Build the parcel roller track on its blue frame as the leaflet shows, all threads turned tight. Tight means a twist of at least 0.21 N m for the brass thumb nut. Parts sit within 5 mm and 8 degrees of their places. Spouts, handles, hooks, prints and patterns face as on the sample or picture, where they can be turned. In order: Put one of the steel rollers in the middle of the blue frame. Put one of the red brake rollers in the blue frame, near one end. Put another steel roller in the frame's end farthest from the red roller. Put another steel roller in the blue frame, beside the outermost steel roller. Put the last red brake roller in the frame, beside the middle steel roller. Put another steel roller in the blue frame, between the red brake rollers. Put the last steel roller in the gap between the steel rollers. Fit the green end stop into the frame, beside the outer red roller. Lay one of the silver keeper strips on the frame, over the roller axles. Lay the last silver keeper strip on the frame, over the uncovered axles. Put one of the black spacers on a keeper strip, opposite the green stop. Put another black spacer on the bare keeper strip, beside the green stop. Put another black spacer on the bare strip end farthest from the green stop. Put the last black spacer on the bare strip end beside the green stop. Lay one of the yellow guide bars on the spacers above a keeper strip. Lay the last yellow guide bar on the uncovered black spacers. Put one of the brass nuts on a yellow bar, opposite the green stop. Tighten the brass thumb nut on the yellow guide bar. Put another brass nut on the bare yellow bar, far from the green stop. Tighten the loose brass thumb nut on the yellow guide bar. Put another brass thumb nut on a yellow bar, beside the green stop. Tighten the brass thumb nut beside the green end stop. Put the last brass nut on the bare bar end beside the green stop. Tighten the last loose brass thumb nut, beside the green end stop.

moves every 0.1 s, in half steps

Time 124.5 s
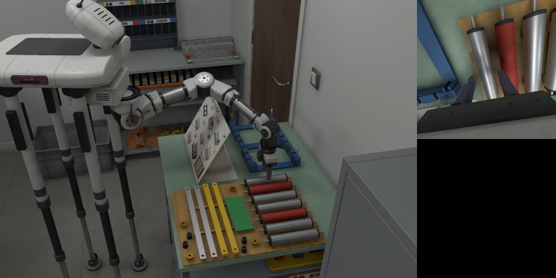C533 R559778607500600500517500402050e492692662

Re501438463
R500500500e500442459
Re500450459
hold
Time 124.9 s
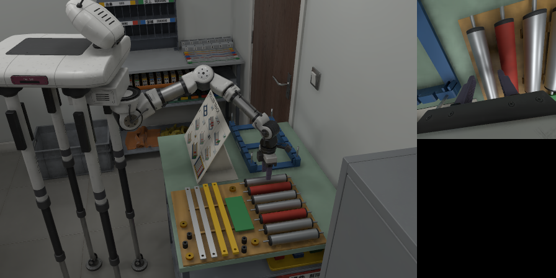C533 R559778607500600500517500402050e492680654

hold
hold
R500510500
R500522500
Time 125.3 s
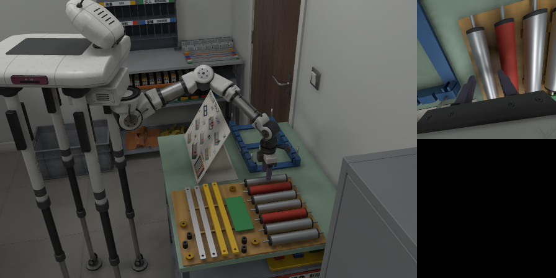C533 R559778607500600500517500402050e492679653

R500538502e509536510
R500548502e508548517
R500540502e508544515
R500524500e504528509
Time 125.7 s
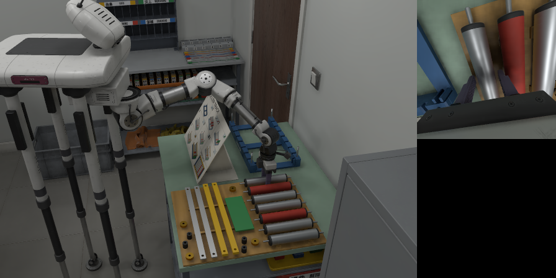C533 R559787607500600500517500402050e494687655

R500510500e503514503
Re500506502
hold
R500498500500500500477
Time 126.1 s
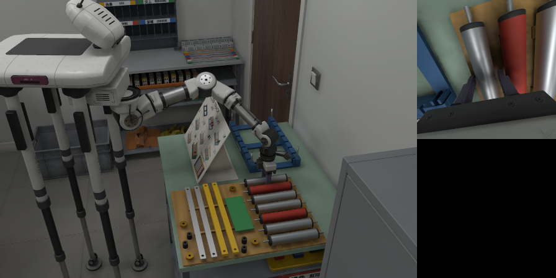C533 R559788607500600500517500402050e494689656

hold
hold
hold
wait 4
R502488500e498502507
